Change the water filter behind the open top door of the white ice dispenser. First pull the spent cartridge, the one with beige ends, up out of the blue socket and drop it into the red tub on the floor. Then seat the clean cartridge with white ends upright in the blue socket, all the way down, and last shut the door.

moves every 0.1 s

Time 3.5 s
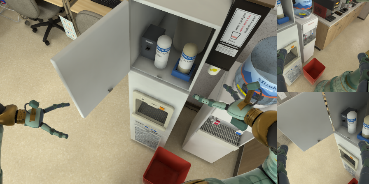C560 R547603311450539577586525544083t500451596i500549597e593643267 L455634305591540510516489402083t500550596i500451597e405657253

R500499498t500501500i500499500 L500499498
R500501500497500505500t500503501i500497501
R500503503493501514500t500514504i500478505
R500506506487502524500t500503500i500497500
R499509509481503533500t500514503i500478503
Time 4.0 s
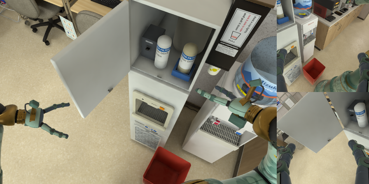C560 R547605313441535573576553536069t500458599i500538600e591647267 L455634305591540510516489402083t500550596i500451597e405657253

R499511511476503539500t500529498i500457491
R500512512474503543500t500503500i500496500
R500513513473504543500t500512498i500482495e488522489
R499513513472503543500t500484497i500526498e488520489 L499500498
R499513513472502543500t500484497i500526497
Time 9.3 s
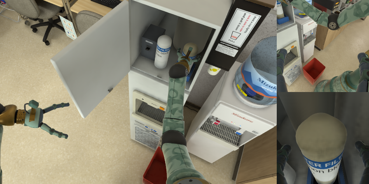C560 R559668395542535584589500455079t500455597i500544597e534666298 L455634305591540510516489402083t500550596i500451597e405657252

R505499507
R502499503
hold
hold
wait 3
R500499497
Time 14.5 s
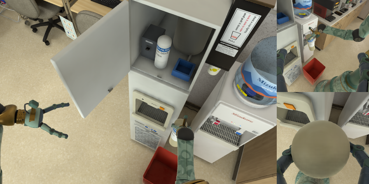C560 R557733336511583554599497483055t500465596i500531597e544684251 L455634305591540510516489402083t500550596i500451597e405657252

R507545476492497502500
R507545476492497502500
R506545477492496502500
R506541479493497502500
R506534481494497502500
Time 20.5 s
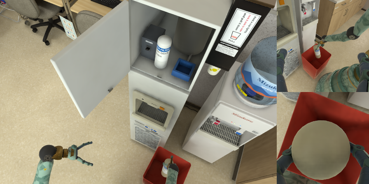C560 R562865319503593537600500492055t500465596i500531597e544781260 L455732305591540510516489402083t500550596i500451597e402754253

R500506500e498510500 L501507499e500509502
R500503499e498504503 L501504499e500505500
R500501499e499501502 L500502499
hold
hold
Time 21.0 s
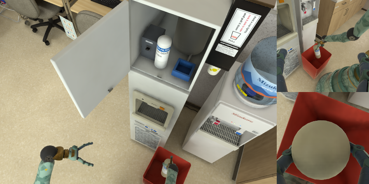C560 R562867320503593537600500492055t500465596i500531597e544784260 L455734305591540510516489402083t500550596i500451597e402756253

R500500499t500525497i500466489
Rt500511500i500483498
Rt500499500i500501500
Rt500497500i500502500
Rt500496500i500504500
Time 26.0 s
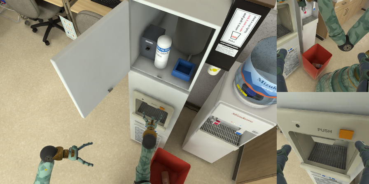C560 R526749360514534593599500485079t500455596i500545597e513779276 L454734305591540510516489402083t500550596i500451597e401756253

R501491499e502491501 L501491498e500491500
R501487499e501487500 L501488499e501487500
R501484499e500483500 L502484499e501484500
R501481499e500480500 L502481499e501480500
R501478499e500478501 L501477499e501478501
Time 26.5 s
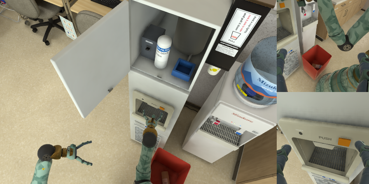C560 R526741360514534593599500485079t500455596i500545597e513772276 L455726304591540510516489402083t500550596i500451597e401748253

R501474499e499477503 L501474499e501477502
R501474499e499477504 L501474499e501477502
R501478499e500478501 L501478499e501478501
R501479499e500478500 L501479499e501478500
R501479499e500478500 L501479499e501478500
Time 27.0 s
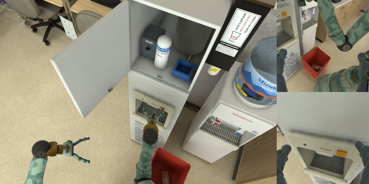C560 R525728359514534593599500485079t500455596i500545597e513759277 L455713304591540510516489402083t500550596i500451597e402736253

R501479500e500478500 L501479499e501479500
R501479500e500478501 L501478499e501479501
R502479499e500479500 L501479499e501479500
R502479499e500479500 L501479499e501479500
R501480499e500479500 L501480499e501479500
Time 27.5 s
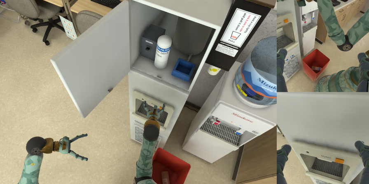C560 R526717360514534593599500485079t500455596i500545597e513748277 L454702304591540510516489402083t500550596i500451597e402724253

R501479499e500479501 L501479499e501479501
R501479499e500479501 L501479499e501479501
R501479499e500479500 L501479499e501479501
R501480499e500479499 L502480499e501479500
R501479499e500479500 L502479499e501479501
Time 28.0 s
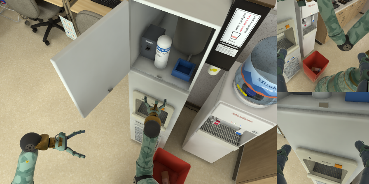C560 R526705360514534593599500485079t500455596i500545597e513736276 L455691305591540510516489402083t500550596i500451597e402713253

R501479499e500479501 L501479499e501479501
R501480499e500479500 L501480499e501480500
R501479499e500479500 L501479499e501479500
R501478499e500478501 L501478499e500478501
R501478499e500478502 L501478499e500478501
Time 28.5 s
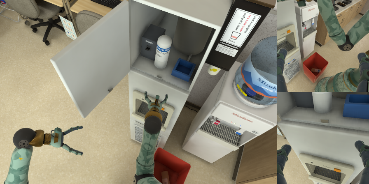C560 R525694360514534593599500485079t500455596i500545597e513725276 L454679305591540510516489402083t500550596i500451597e402701252

R502480499e500479500 L501480499e501480501
R502480499e500479500 L501480499e501480501
R501478499e500479501 L502478499e500479501
R501479499e500479501 L502478499e500479501
R501479499e500479501 L501479499e501479501
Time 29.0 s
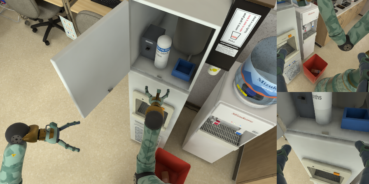C560 R526683360514534593599500485079t500455596i500545597e513713276 L455668305591540510516489402083t500550596i500451597e402690252

R501480499e500479500 L501480499e501480501
R501479499e500479501 L501479499e501479501
R502479499e500479501 L501479499e500479501
R502479499e500479501 L501480499e500479500
R501481499e500480499 L502481499e501480500
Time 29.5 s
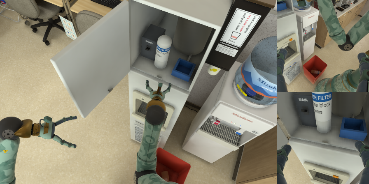C560 R526672360514534593599500485079t500455596i500545597e513702276 L454657305591540510516489402083t500550596i500451597e402678252

R501484498e501481497 L502483498e501482499
R501488498e501484497 L501487498e501485499
R501491499e500489500 L501491499e501490500
R501495499e500495502 L501495499e500495501
hold
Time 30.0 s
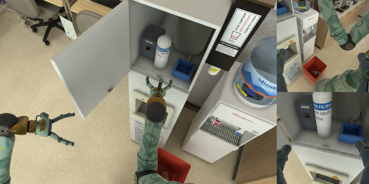C560 R525666360514534593599500485079t500455596i500545597e514695274 L454651305591540510516489402083t500550596i500451597e403672251

hold
hold
R503499506
R504500515
R506500527
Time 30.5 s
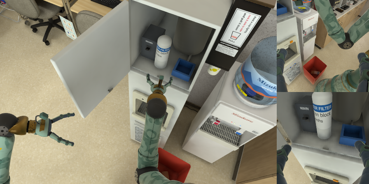C560 R526666363515534593599500485079t500455596i500545597e514695277 L454651304591540510516489402083t500550596i500451597e403672251

R508501537
R509502544
R509502548 L502499499
R510501549
R510501547
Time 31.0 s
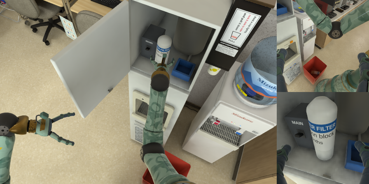C560 R531668391515534593599500485079t500455596i500545597e519685294 L454651305591540510516489402083t500550596i500451597e403672251

R508501541
R506501534
R505501527
R505500521
R503499515
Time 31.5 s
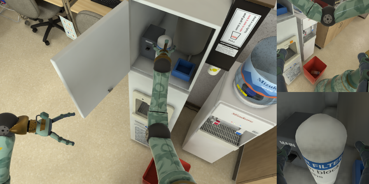C560 R534669407514534593599500485079t500455596i500545597e523673306 L455651305591540510516489402083t500550596i500451597e403672251

R503498510
R502499505
hold
hold
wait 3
R500498497
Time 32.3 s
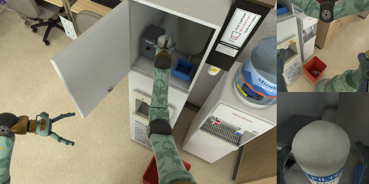C560 R534669410514534593599500485079t500455596i500545597e524669308 L455651305591540510516489402083t500550596i500451597e403672251

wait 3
Rt500506500i500495500
hold
hold
Rt500503500i500496500
Ri500496500
Rt500502500i500496500
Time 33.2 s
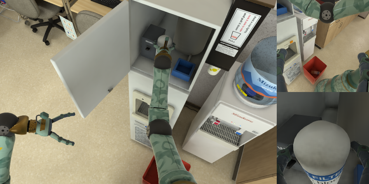C560 R534668410514534593599500485065t500462596i500537597e524670308 L455651305591540510516489402083t500550596i500451597e403672251

Rt500502500i500496500
Rt500503500i500496500
Rt500503500i500496500
Rt500503500i500496500
Rt500499500i500499500
Rt500509500i500484499
Rt500519499i500471495
Rt500527496i500462489
R500495498i500464489
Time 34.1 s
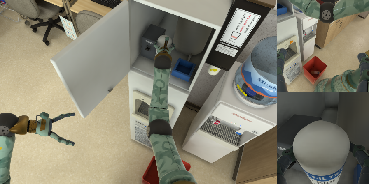C560 R534668410514534593599500485055t500465597i500532597e524670308 L455651305591540510516489402083t500550596i500451597e403672251

R500488498t500528494i500463487
R501479498
R501471497
R504467495500502500500i500462487e502487507
R510469492500505500500
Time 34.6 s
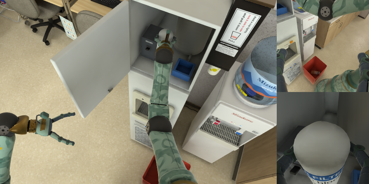C560 R534658409515534593599500484055t500466596i500532597e524666310 L455651305591540510516489402083t500550596i500451597e402672251

R519477489500508500500
R528488485500512500500
R534497483500514500500
R536500482500512500500
R536500483500510500500
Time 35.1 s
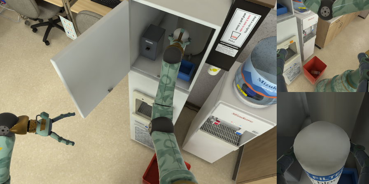C560 R548652403532534588594500466055t500466596i500532597e526668309 L455651305591540510516489402083t500550596i500451597e402672251

R534502485500509500500
R525505488500507500500
R512508493
R504507496
R500503497
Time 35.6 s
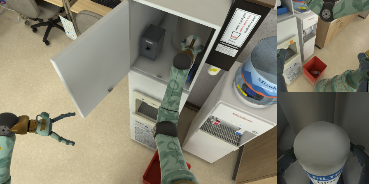C560 R561656398542535584589500455055t500466596i500532597e529671308 L455651305591540510516489402083t500550596i500451597e402672251

hold
hold
hold
hold
hold
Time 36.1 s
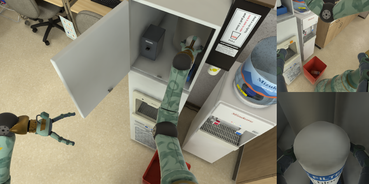C560 R561656398542535584589500455055t500466596i500532597e529672307 L455651305591540510516489402083t500550596i500451597e402672251

hold
R499498499
hold
R500498498
hold
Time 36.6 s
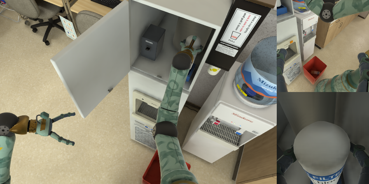C560 R561656398542535584589500455055t500466596i500532597e529671308 L455651305591540510516489402083t500550596i500451597e402672251

hold
R500500498
R500503498
R501504498
R501504498
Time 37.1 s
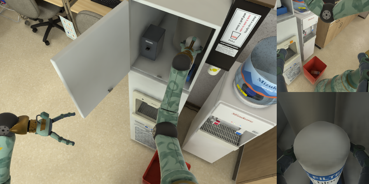C560 R561658398542535584589500455055t500466596i500532597e529672307 L455651305591540510516489402083t500550596i500451597e402672251

R500504498
R500504498
R500504498
R500504498
R500504498
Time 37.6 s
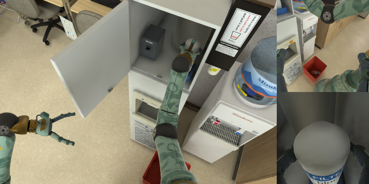C560 R561661398542534584589500455055t500466596i500532597e529673306 L455651305591540510516489402083t500550596i500451597e402672251

R500504497
R500504497
R500504498
R500504498
R500504498
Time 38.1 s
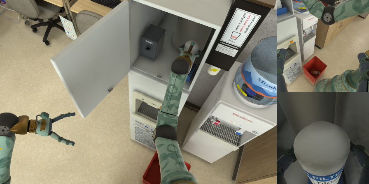C560 R561664398542535584589500455055t500466596i500532597e529675305 L455651305591540510516489402083t500550596i500451597e402672251

R500503498
R500503498
R500504498
R500504498
R500504497
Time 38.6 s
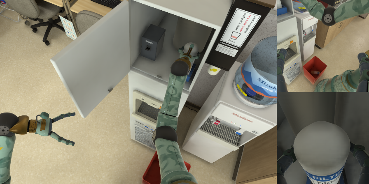C560 R561667398542534584589500455055t500466596i500532597e529676304 L455651305591540510516489402083t500550596i500451597e402672251

hold
R500498498
hold
hold
hold
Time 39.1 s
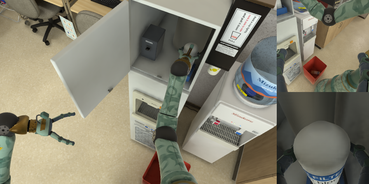C560 R561667398542535584589500455055t500466596i500532597e529676304 L455651305591540510516489402083t500550596i500451597e403672251

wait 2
R500499499t500522497i500468492
Rt500508500i500487499
Rt500499500i500501500
Rt500497500i500503500
Rt500495500i500504500
Rt500488499i500512500
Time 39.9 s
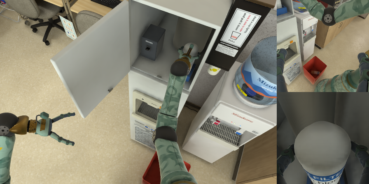C560 R561667398542534584589500455063t500462596i500536597e529676305 L455651305591540510516489402083t500550596i500451597e403672251

Rt500490500
Rt500494500i500507500
hold
Rt500501500
R500499497 L500499499
R497499491 L496498504499498499500
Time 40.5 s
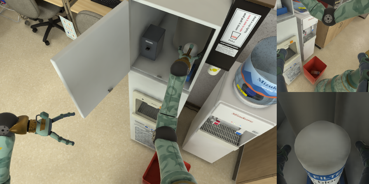C560 R560667398542534584589500455079t500455596i500545597e529676304 L454651305591540510516489402083t500550596i500451597e403672251

R494499484 L490496511497495499500
R488498473 L481493521495491498500
R482498462 L473490530493488497500
R480499455500499500500 L468488535492486496500
R481502452500498500500 L467487538492484496500
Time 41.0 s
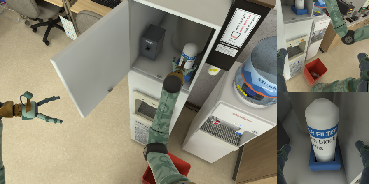C560 R552667380541534584590500456079t500455596i500545597e522686294 L441646321590537524535476409083t500550596i500451597e402666256

R486508450500495500500e493525462 L469487539491484496500
R492515450501490500500e504527456 L473487539491484497500
R499523453501486499500e515527451 L479486538491483497500
R504528455501484499500e525523446 L486485538491483496500
R507529456501483499500 L495484537491484496500
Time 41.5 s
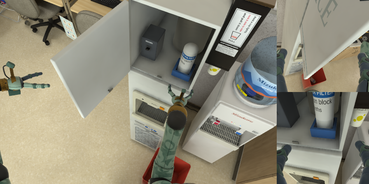C560 R548678354521533592598499478079t500455596i500545597e526700268 L428639343582537545557458430083t500550596i500451597e404654268

R507530456500483499500 L504484535491484496500
R506530456500482499500 L515483533491483496500
R506529456501482499500 L523482531491484496500
R506526461501485500500 L526483527492486497500
R504521469500488500500 L524486523493488497500
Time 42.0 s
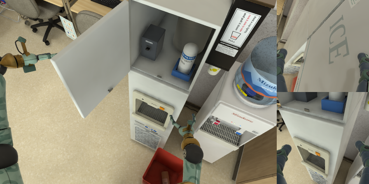C560 R551694332493532595600497508079t500455596i500545597e545699233 L438630361569540560570444456083t500550596i500451597e413643279

R502515479500491500500 L516490516495491498500
R501509487500494500500 L509494508498495499500
R501504493 L504497502499498500500
L501498499500499500500
L500499498
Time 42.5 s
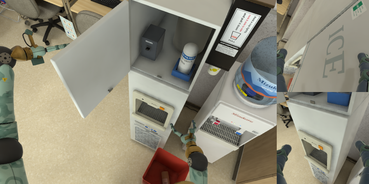C560 R551697327486532594599497516079t500455596i500545597e553694224 L442628365565542563572441464083t500550596i500451597e417639282

hold
R500499499
hold
L500499497
L500499496
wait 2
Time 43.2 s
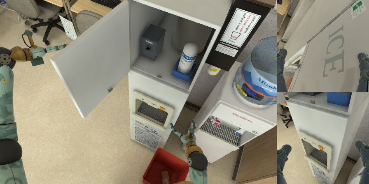C560 R551697327486532594599497515079t500455596i500545597e553694225 L441628365565542563572441464083t500550596i500451597e416640281

hold
L508499494
L517499489
L529500484503500501500
L540503481506500503500
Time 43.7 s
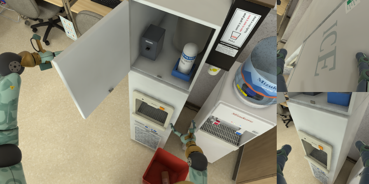C560 R551697327486532594599497515079t500455596i500545597e553694225 L450629360565541565573444462083t500548597i500451597e415644280

L549505482509500505500
L553505486511500505500t500502499e509517502
L554505492511499506500e517513508
L554505498511499506500
L553505504512499507500
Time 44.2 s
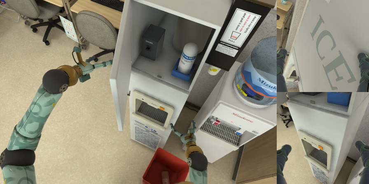C560 R551697327486532594599497515079t500455596i500545597e553694225 L479632356560533573579460453083t500550596i500451597e420652281

L551505509512498507500
L547504514511498507500
L542503517510498508500
L536503518510498507500
R498499499 L530503518509498506500
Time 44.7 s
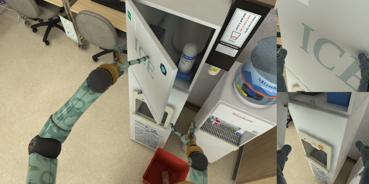C560 R551697327486532594599497515079t500455596i500545597e553694225 L503634365553525581585481450083t500550596i500451597e438650289

R492498500500499499500 L523502516507498505500
R483496502500498499500 L517502514506498505500
R471494504500497499500 L512501511505498504500
R461492507500496499500 L509500507503499502500
R457490511500495498500 L504500502502500501500
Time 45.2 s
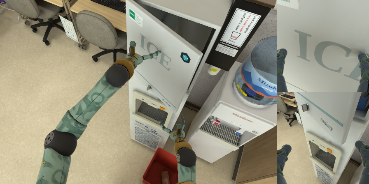C560 R537695331482533593598495521079t500455596i500545597e545698229 L511635372550522584587491451083t500550596i500451597e450647291

R458487516500495498500 L499499498
R471485524500494498500 L494499493
R486485531500494498500 L489499488
R500489531500496499500e513502543 L482499480
R509493529 L474499473
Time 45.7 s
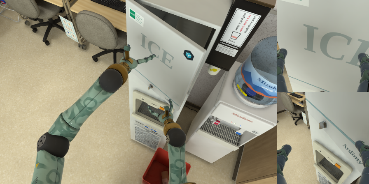C560 R528689346475534591595492529079t500455596i500545597e542702249 L505635367550521584587492451083t500550596i500451597e444650290

R512496525500500499500 L467499467
R511497522500501499500 L464498464
R510498521500502500500 L464499464
R509499520 L465499466
R508500518500501500500 L471499470
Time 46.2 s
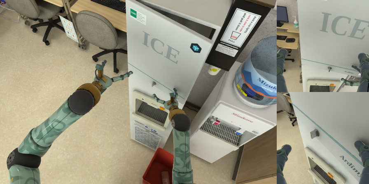C560 R534688359477534591596492527079t500455596i500544597e546701262 L486635349549521584587492451083t500550596i500451597e423657281

R506499516 L477499476e479507484
R505499515500501500500 L485500484
R504499513500502500500 L491499490
R503499512
R503499511
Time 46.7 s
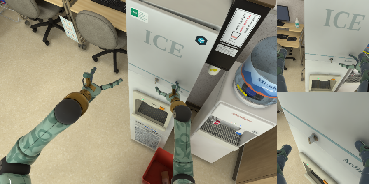C560 R537688367479534592596492525079t500455596i500544597e546699269 L480635343549521584587492451083t500550596i500451597e415659275

R503499509
R502499507500501500500
R501499504
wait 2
Ri500501499
hold
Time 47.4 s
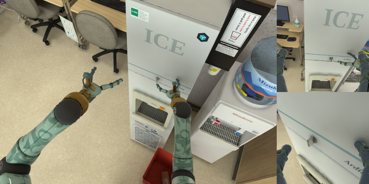C560 R538688371480534592597492524078t500455596i500544597e546698272 L480635343550521584587492451083t500550596i500451597e415659275

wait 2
R500500500
Ri500502500 L499499499
hold
R500499499
hold
R500499496i500503499
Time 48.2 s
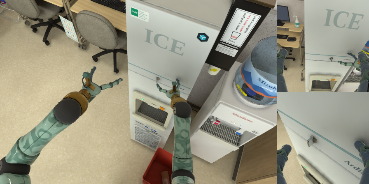C560 R537688371480534592597492524078t500455596i500544597e546698273 L480635344550521584587492451083t500550596i500451597e415659275

R499499489
R497499478i500501500
R495499467i500499500
R494499458
R494499453
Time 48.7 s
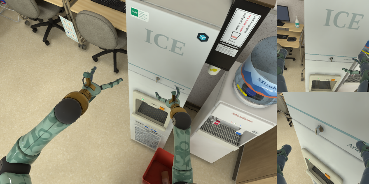C560 R536688358480534592597492525080t500455596i500545596e545701261 L480635344550521584587492451083t500550596i500451597e415659275

R494499456
R495499464
R496499474
R498499483
R499500491
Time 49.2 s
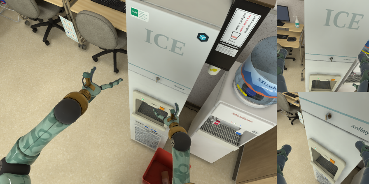C560 R533688340480534592597492524079t500455596i500545596e543702245 L480635344550521584587492451083t500550596i500451597e415659275

R500500496
hold
hold
hold
hold
